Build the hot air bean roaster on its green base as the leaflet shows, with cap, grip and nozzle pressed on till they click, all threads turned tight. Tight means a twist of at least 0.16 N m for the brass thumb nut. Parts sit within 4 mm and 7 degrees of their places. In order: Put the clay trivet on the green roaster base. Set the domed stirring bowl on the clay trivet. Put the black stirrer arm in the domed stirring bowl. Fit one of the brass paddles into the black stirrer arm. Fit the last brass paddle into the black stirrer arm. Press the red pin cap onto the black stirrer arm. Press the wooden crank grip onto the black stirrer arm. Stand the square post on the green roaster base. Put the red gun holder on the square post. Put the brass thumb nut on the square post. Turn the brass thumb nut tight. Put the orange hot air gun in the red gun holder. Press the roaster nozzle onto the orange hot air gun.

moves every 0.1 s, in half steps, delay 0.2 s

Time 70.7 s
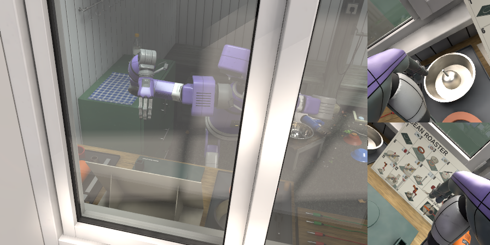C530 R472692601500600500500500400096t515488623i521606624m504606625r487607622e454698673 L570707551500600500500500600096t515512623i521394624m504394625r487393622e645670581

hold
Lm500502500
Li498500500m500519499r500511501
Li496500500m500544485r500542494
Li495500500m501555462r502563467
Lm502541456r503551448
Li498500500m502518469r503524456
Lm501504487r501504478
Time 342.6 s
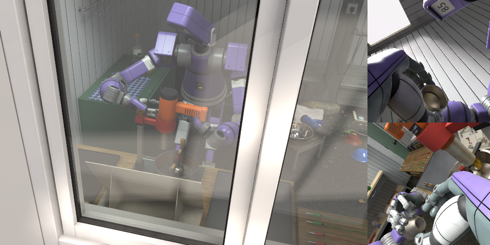C530 R481704634587521545539527412035t515521624i524571625m507570625r490540566e419711705 L506713639410512541510599493039t515482624i524427626m506428625r490458556e590745673

R519420486473496528500t500505500i500495500m500495500 L548488436530488479500e545480489
R521422483475498527500t500505500i500495500m500495500 L535490427529488481500e537472476
R521420478475498527500t500505500i500495500m500495500 L522492421529488478500
R519422474473496528500t500505500i500495500m500495500 L510496418529486478500
R518426471473496528500t500505500i500495500m500495500 L500500415529486478500
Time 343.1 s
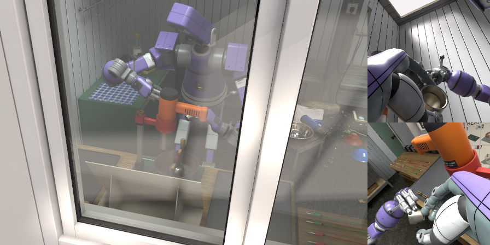C530 R485684630576552539536515408021t515527624i524563626m507562625r490540566e420696694 L520710623408519535528593522039t515482624i524427626m506428625r490458556e603740672

R519426467473496528500t500505500i500495500m500495500 L492502414529486478500
R519432463475496527500t500505500i500494500m500495500 L488504416529486478500
R518432457473496528500t500505500i500494500m500495500 L482506417530486479500e492454454
R516438453473498528500t500505500i500494500m500496500 L477510418529486478500e485450452
R515442450473498528500t499505500 L473512421529486478500
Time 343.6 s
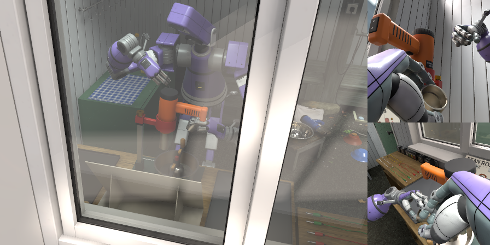C530 R490664620556580524538501408004t516535625i524555626m507554626r490540566e430675678 L520711598410529531542574552039t515482624i524427626m506428625r490458556e603727658

R514448445473498528500t499505500 L467516422530486476500
R513456439473496528500t500503499i499498499m500498499 L463520424530486476500
R512464434473496528500t501505498i499497499m499497499r500500499 L458524428529486478500
R510480430473498528500t501508497i499496498m499496498r500500497 L453532436529486478500
R507496433473498528500t500504499i499498499m499498499 L448540447527488477500
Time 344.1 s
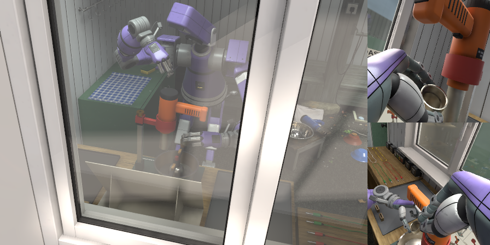C530 R492651606535593506542490410000t515540625i524550626m507551626r490540566e441661672 L513714579412538530547550573039t515482624i524427626m506428625r490458556e596717648

R507516441474496526500m500498499r500500497 L445548467528488475500
R506530449475496524500r500500497 L444552487528486475500
R504534464481498519500i500498499r500501498 L449556512529486478500
R503526481487500513500 L455550528525488480500e513502501
R502514494494500506500r500501499 L473538528520492484500e516500501
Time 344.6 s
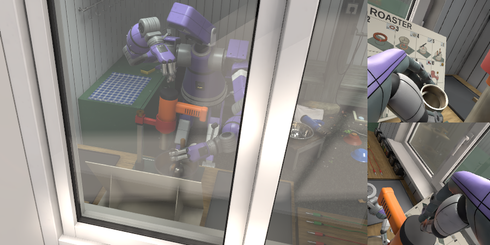C530 R494652588509598483549480415000t515541624i523550625m506550625r490540561e451657667 L499727568418547532544516589039t515482624i524427626m506428625r490458556e580708641

L483524522514494490500e513498499
L492512512
hold
Lt502482497i499510498r500499500
hold
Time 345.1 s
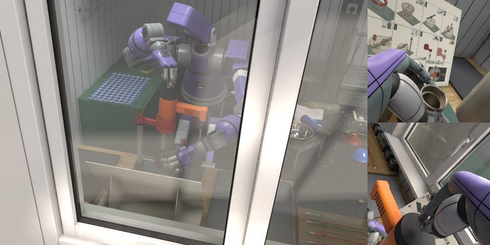C530 R494655586506598479550479416000t515541624i524550625m506550625r490541560e450658667 L493735574421551534539500592039t515482624i524427626m506428625r490457556e583708641

L499500502t503478495i499512497m500510497
L497500508t504467490i498517495m500515495
R498502499 L496500514t504465489i498519495m499516495
R498506499 L491498525501500498500t504463488i497520495m499517494
R498510499e494502501 L488496537
R500510500e494504501 L485496542
R500510500e496502500 L487498542
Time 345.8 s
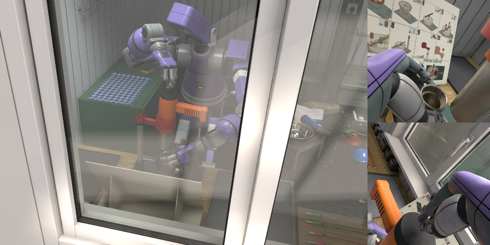C530 R493656586506598479550479416000t515541624i524550625m506550625r490541560e449659667 L492734578421551534539499592038t516481624i524428626m506429625r490457556e587708642

L491498532
R498506499 L493500522
L496498509
L499494502
L500490500
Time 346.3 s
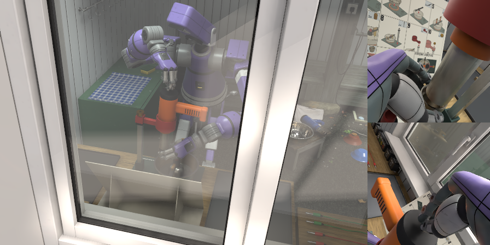C530 R493658586506598479550479416000t515541624i524550625m506550625r490541560e448660668 L489734586421551534539499592038t516481625i523427626m506429625r490457556e592708643

Rt502516494i498493497m499493496 L501488498
Rt501509497i499496499m500496498r500501497 L501488498
Rt501503499i499499500m500499499 L502488501t502463488i498520494
Rr500500499 L502488501
Rt500502499i499498499r500500501 L500486500501500498500
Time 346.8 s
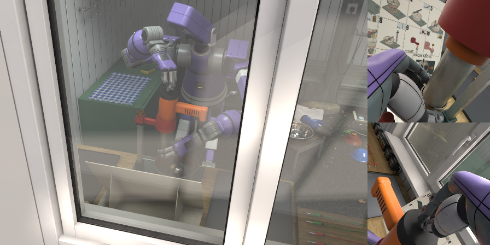C530 R493658586506598479550479416000t515543624i524550625m506550625r490542559e449660668 L489731586421551534539499592038t516481625i523428626m506429625r490457556e593706642

Rm500498499r500499502 L501486498
R500502500t501508497i499495498m500495498r500499502 L501484498503500499500
R500504500t502520491i497489495m499489494 L501482498504500500500
R500506500t503524489i496488494m498488493r500501498 L501484498504500498500t507463488
R500508500t502514494i498493497m498493496r500501497 L504482498503500499500
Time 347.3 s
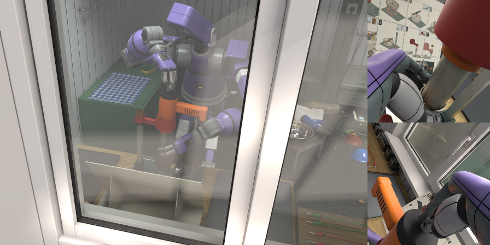C530 R493658586506598479550479416000t515543624i524550625m507550625r490541560e449660668 L489729586422552535539498592038t512481624i523428625m505428625r490457556e593705641

R500510500t501505498i499497499m497498499 L504482498503500499500
R500512500t500499499i500499500m497500500r500501498 L504480498502500501500t509463487m500518493
R502514501t501503498i499496499m499498499r500501500
Rt503515492i497490495m499491495r500500501
R500512500t504526485i495483492m499485491
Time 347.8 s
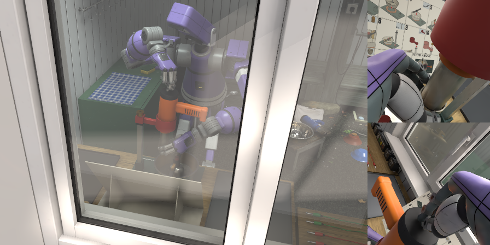C530 R493658586506597479550478416000t515545622i524551626m506551625r490542557e448660668 L489728587423552537540494592038t511481624i523428625m505428626r490457556e592703641

Rt505527485r500500499 Lt510463487
R498508499 L502490497
R500504500i496484492 L502494497499500502500
R501500498t504525486 L504496498496500502500
R501496498i496483492m498487493 L503500499496500502500
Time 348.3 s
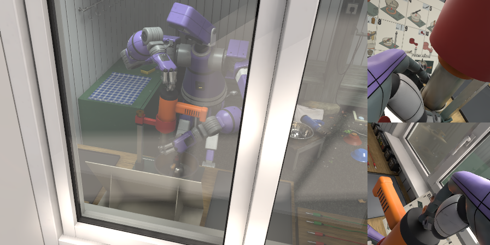C530 R493658586506597478550478416000t515547621i522551625m506548623r490543557e448661668 L489727587423552537540494592038t512481624i523428625m505428626r490457556e592703641

R502492501t503525487i494485493 L503504499496500502500
R502488501m498487492 L502506501
R502486501t503518490i497487494m499491494r500501498 L502508501497498501500
R502486501t501510494i499491496m499495497 L502506501
R502488501t500501499i500496499m499499500r500501498 L502506501
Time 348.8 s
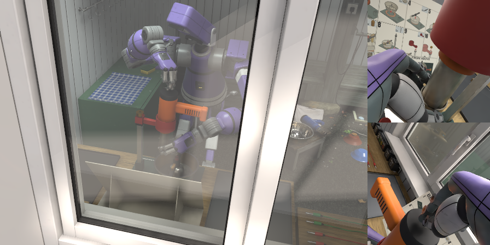C530 R493657586506598479550479416000t515548621i523551626m506548624r490543556e449659668 L489728586422552535540498592038t516481625i523428625m505429625r490457556e593705641

R500492500t499494501i500501501m500502502r500501499 L501506503500502500500
R500496500r500499502
Rm500502501r500498504 Lt503463487i498521494m500516494
Rr500498504
Rr500499503
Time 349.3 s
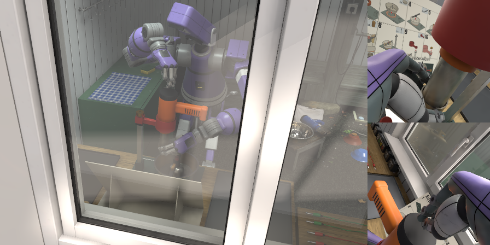C530 R494654586506598479550479416000t515544621i525551626m505549625r490543555e450657667 L490728586421552534540500592038t518481624i523427625m505429625r490457556e593705642

Rr500500502
R500498500i500501500r500500502 Lt503461486i498522494m500518494
R501494503t499492501i501506501m500507501r500499503 Lt503459485i498523493m500519493
R503486509t499481502i502517502m500517502r500499505 L499502502500504500500
R506476520t500476502i503523502m499523501r500499505 L498500499500506500500
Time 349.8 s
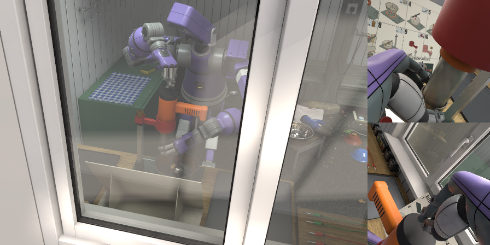C530 R494654586506598479550479416000t515544622i524550626m504549625r490542560e450657667 L490728586421551534540499592038t517481625i524427625m505429625r490457556e593705642

R509466527t500481501i501521501m501519500r500499504 L498500499500508500500
R510458533i499514499 L497500501500508500500
R512454534t500497500i498507498r500500501 Lt501468490i497518495m500514495
R512452536i499502498 L500500500500502500500t500489498i499506499m500505499
R512454536t501501500 Lt500501500i500499500m500499500
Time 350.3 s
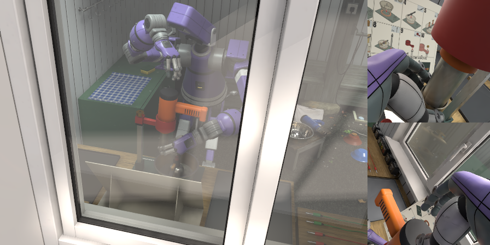C530 R496646593506598479550479416041t514518624i525574628m505575626r490540566e450654669 L489728586423551539545500589038t517481625i525428625m506429625r490457556e591706642

R510458533i499500499 L504496498t500501500i501498500
R509462527t501501501i499499500m501499499 L510492495t500501500i501498500m500498500
R508472522e503476509 L525482487t500501500i500498500m500498500
R505480515 L538474482t500505500i500495500m500495500r500501501
R501492506 L552466474t499508500i499490500m500489500r500502505
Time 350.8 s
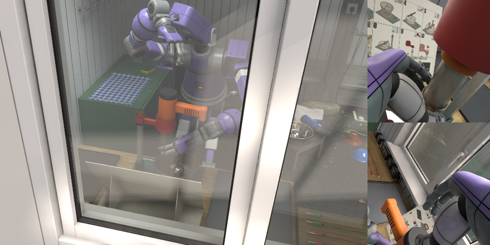C530 R499635601506598479550479416041t515519624i524575626m506575626r490540566e452647671 L491727585424551539545499589043t517484625i525425626m506427625r490457556e591706642

L560460470t499506500i499493500m501491500r500503507
R500500500 L565456466t499503500r500502507e524472496
L568460468t499501500i500499500r500501505e524470496
L577466469m500499500
L586476470
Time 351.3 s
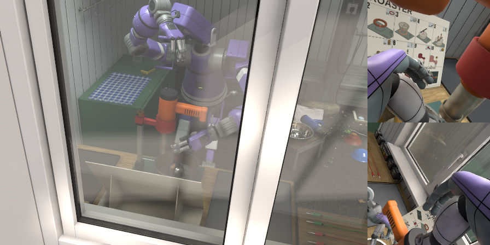C530 R499633602506598479550479416040t515519625i524574626m506574625r490540566e452645672 L508716577424551539545500589060t516491625i524416626m506416625r490460564e598700641

L594488473r500500501
L598496478
L597502479
L588502481
L564502486
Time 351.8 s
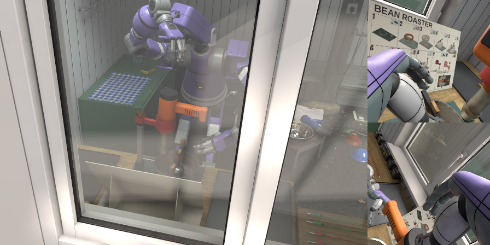C530 R499633603506598479550479416040t515519625i524574626m506574625r490540566e452645672 L533713570423551539545500589061t516491625i524416626m506416625r490460566e605698643

L541500491
L519500496
hold
hold
hold
